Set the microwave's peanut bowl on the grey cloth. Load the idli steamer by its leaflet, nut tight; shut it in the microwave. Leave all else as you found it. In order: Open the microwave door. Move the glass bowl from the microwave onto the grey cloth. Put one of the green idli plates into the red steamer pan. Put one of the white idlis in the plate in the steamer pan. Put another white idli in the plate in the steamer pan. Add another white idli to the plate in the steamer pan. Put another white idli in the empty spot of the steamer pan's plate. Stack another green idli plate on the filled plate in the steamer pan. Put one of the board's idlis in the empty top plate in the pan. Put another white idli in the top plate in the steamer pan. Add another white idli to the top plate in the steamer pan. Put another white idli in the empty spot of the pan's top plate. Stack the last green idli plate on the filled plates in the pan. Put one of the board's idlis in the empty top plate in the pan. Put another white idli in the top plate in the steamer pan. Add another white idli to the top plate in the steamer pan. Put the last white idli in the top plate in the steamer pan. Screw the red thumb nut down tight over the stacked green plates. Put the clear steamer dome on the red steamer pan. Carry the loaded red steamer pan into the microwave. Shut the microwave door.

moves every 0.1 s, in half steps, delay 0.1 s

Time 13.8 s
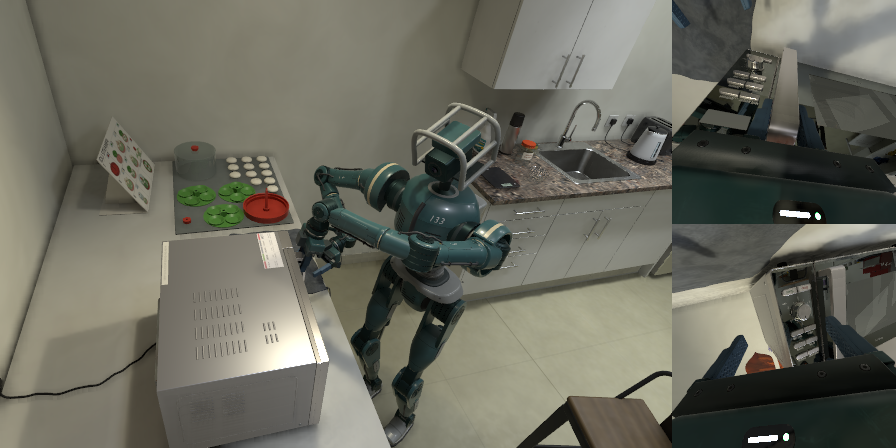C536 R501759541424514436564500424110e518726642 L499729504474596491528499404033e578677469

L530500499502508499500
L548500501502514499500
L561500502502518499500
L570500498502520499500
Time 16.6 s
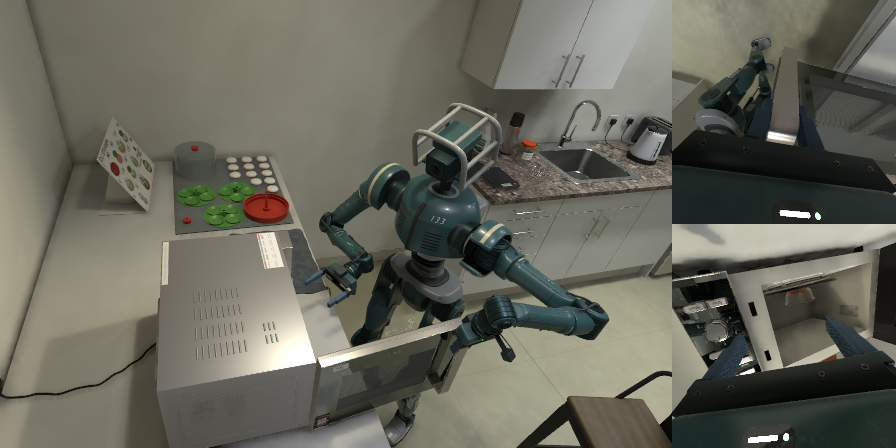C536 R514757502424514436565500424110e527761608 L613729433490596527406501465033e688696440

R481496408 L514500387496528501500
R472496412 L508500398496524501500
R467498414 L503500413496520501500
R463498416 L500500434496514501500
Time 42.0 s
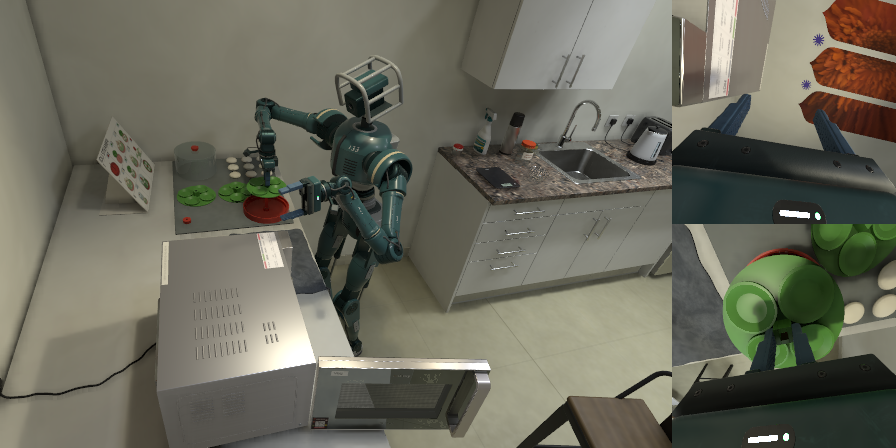C536 R454749658500600500471500596023e442695732 L481685523417508445491400498088e575736543

R500510500
R500510500
R500512500
R500512500
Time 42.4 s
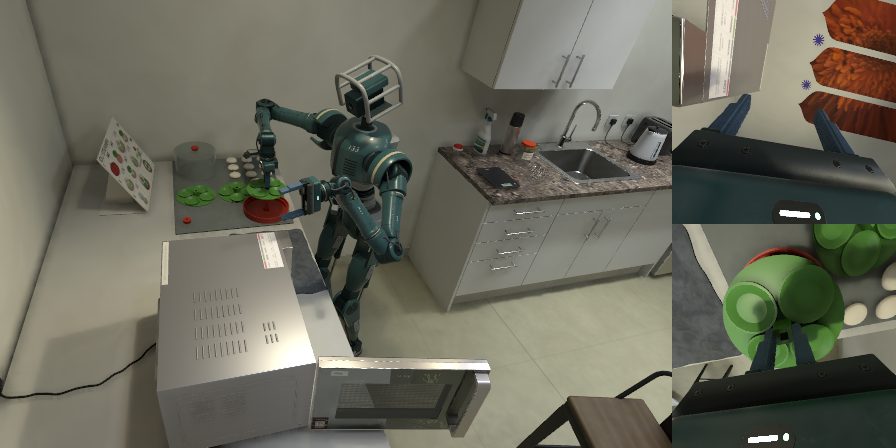C536 R454752658500600500471500596023e442697732 L481685523417508445492400498088e575736543

R500510500
R500510500
R500510500
R500508500
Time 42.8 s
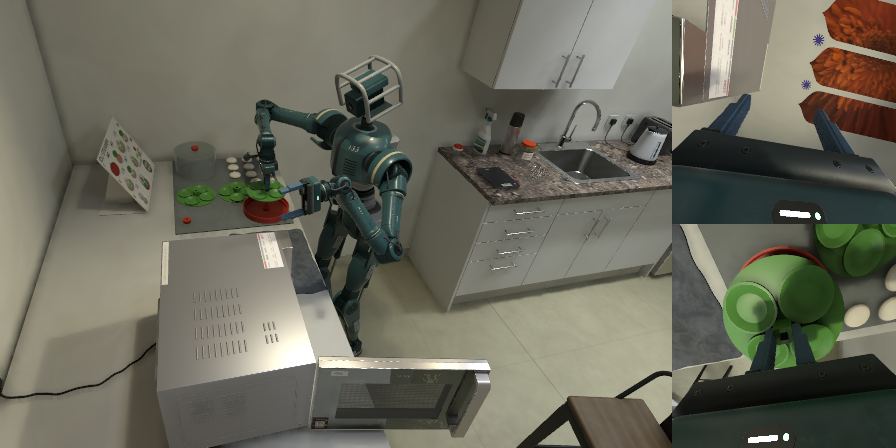C536 R454754658500600500471500596023e442697732 L481685523417508445492400498088e575736543

hold
hold
hold
R500524500
R500548500
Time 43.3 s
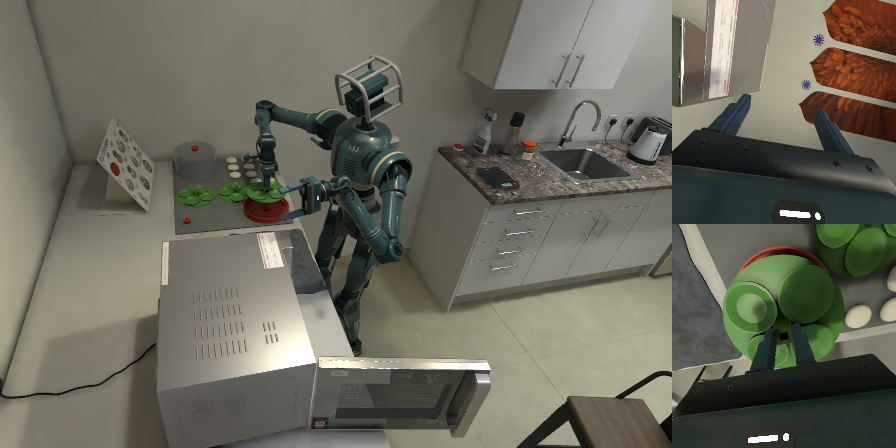C536 R454755658500600500471500596023e442698732 L481685523417508445492400498088e575736543

R500558500
R500556500e499516498
R500556500500498500500e500518494
R500554500e499516492
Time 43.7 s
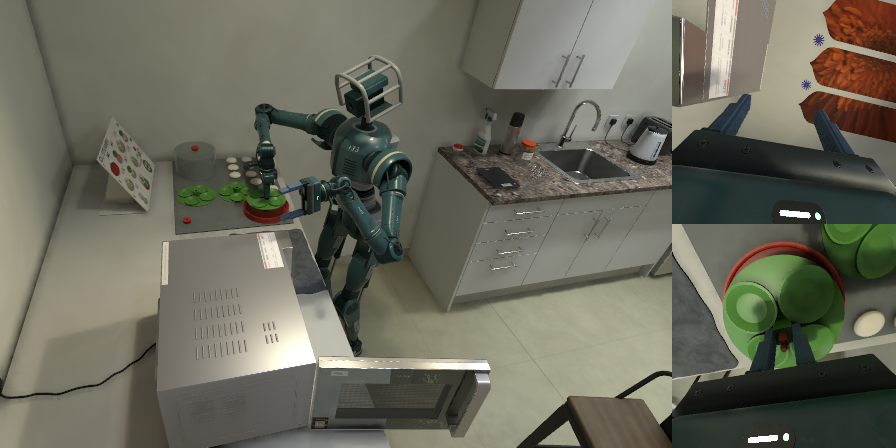C536 R453766658500600500471500596023e442702731 L480685523417508445491400498088e575736543

R501544502
R500528500500500500517
R500512500
hold
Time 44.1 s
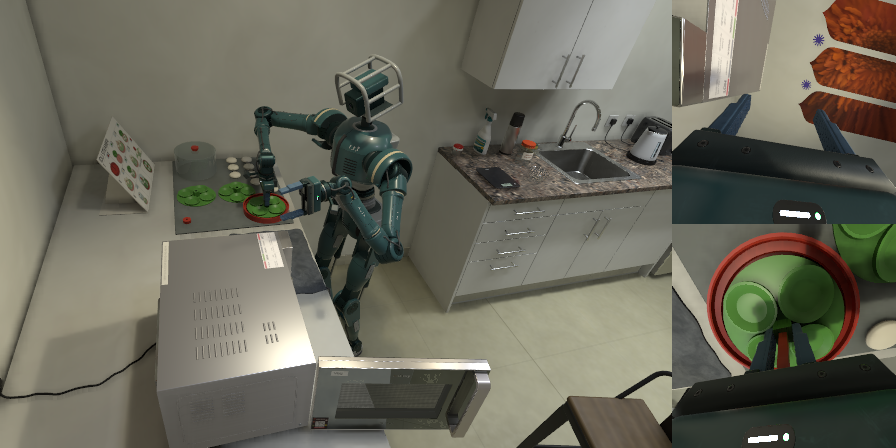C536 R453775658500600500470500595028e442705730 L481685523417508445492400498088e576736543

hold
R500492500
R500456500
R500416500
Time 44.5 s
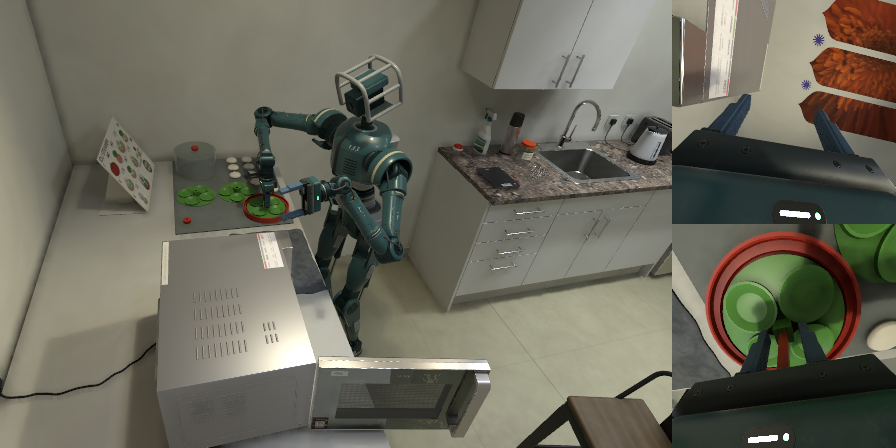C536 R453775658500600500470500595040e442705730 L481685523417508445491400498088e576736543

R499396498
R500398504500500500528
R498420533500494500500
R495446564500486500500
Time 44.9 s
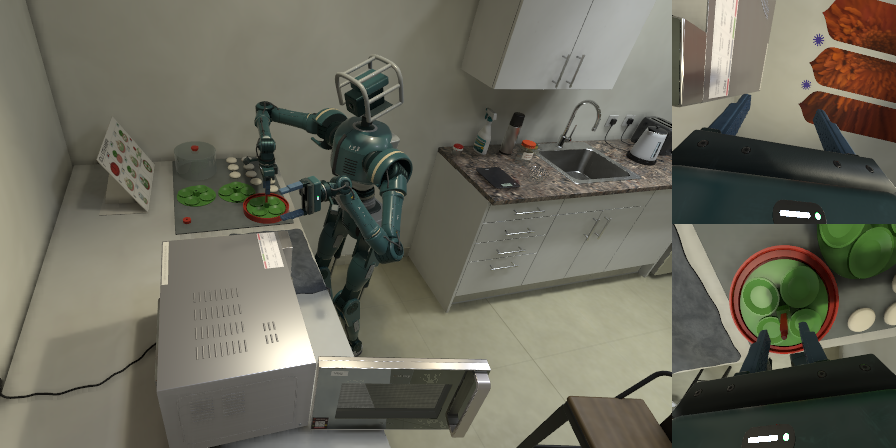C536 R453756658500600500470500595045e442698732 L481685523417508445492400498088e576736543

R494472590499480498500
R492490602499476498500
R492500606502476499500
R493502604502476499500
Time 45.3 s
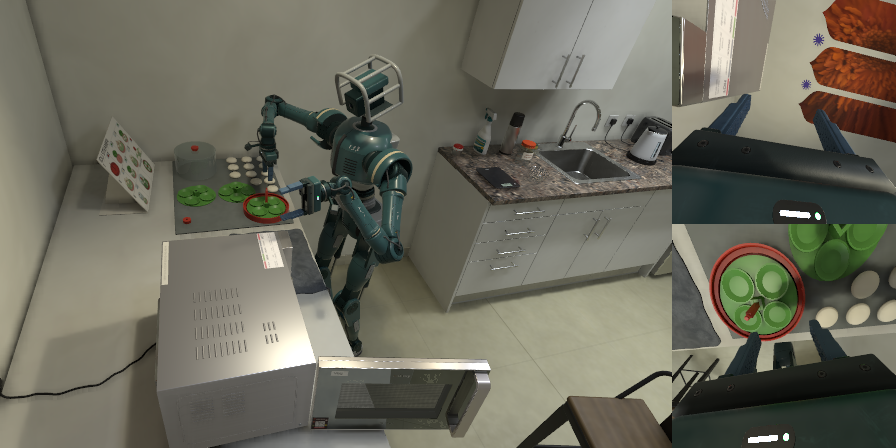C536 R452748678500600499455501590068e456697756 L481685524417508445492400498088e576736543

R493500604500476500500
R492502606500476500500
R493512604501474502500e604510569
R494526599501472502500e603512554 Le496504500
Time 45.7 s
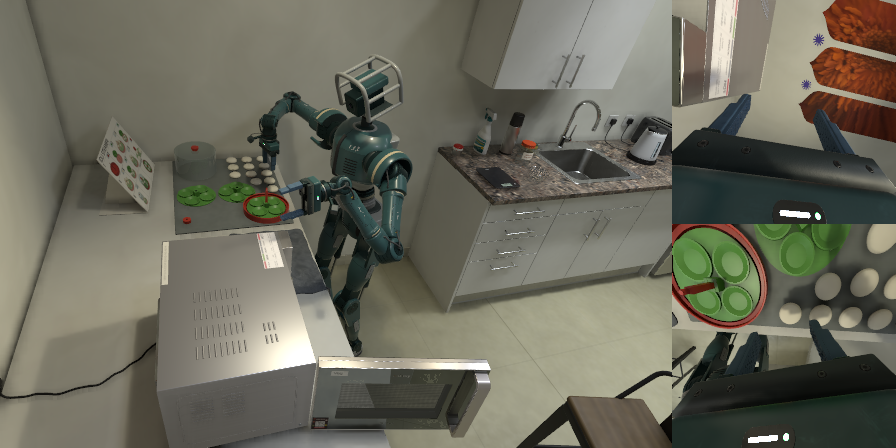C536 R451749698501600499442501582068e472697770 L481685523417508445492400498088e576736543

R495548586500478500500e589508536
R495570569500486500500e563498525
R498590544502492499500e530494510 Le498502501
R500592522e503494501 Le499500503
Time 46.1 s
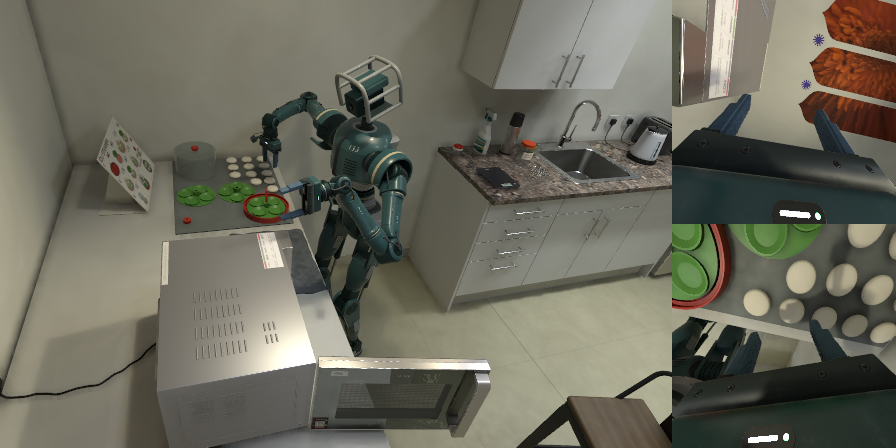C536 R450761717500600499430501571068e492698779 L481685524417508445492400498088e575737543

R501560508
R501522502
R500502500
hold
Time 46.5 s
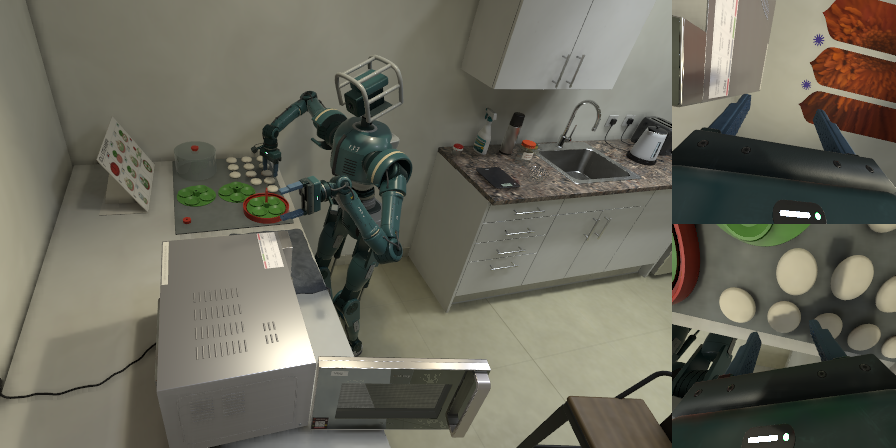C536 R451771719500600500429500571068e491698779 L481685523417508445492400498088e575737543

hold
R497530499
R495558498
R497560499
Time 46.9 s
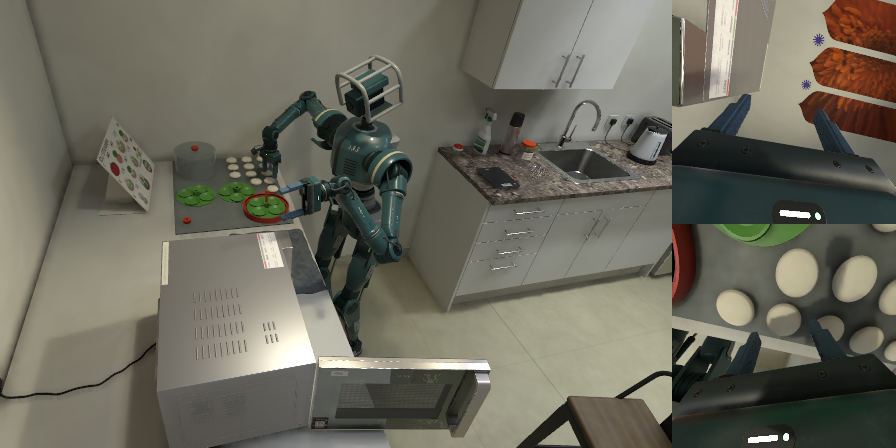C536 R450775719500600500429500571068e490698778 L481685523417508445492400498088e575737543

R500544500
R500522500
hold
hold
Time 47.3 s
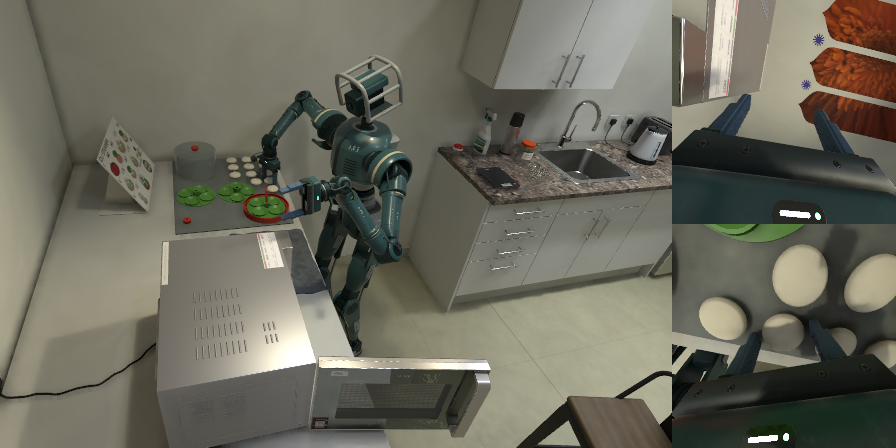C536 R450783718500600500429500571068e485698776 L481685523417508445492400498088e575737543

R502500499500500500483
hold
R500500500
hold
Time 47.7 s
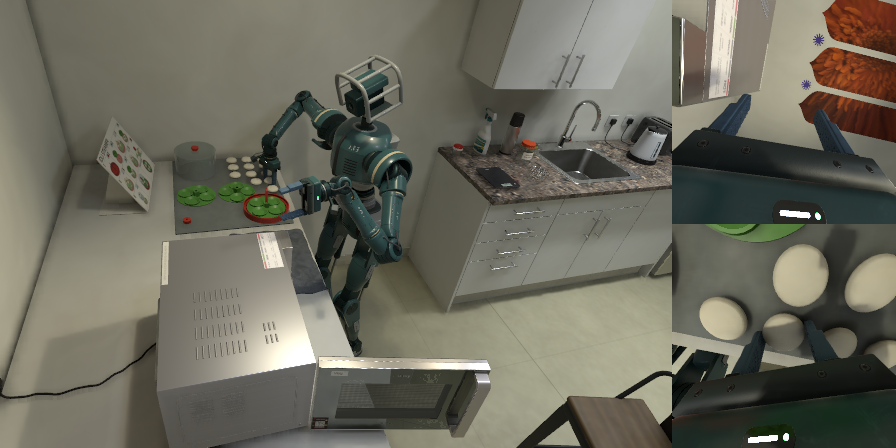C536 R450783718500600500429500571055e485698776 L481685523417508445492400498088e575737543

R500492500
R499454498500500500495
R498414494e535506512
R499394486
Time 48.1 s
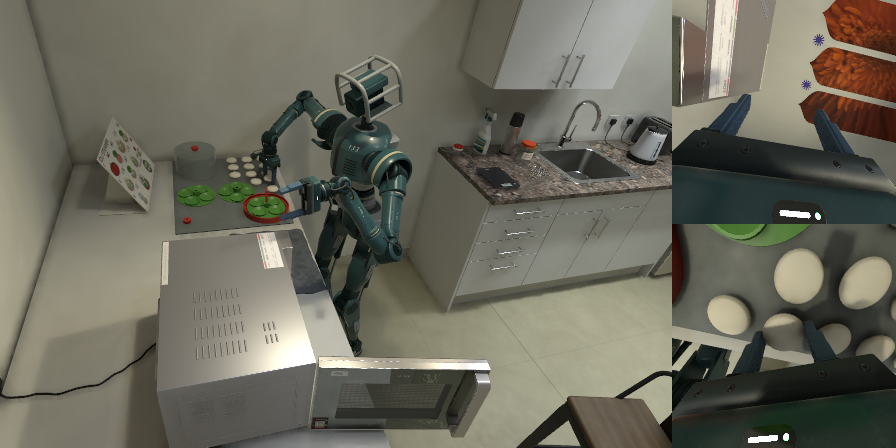C536 R450774718500600500429500571054e489698778 L480685523417508445491400498088e575737543

R498394473
R499404453500498500500
R498416434500494500500
R499436415500488500500
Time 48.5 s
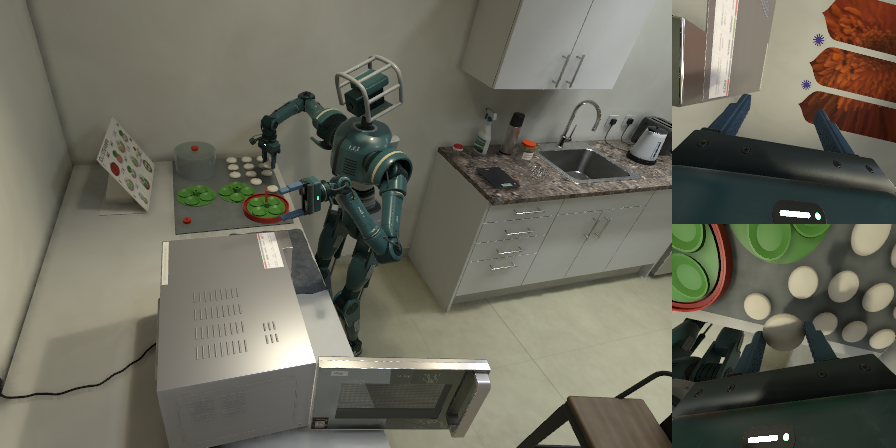C536 R449756711500600500429500570054e487699777 L481685524417508445492400498088e575737543

R498454402500486500500
R497474394500484500500
R498488391499484498500
R500496390499486498500
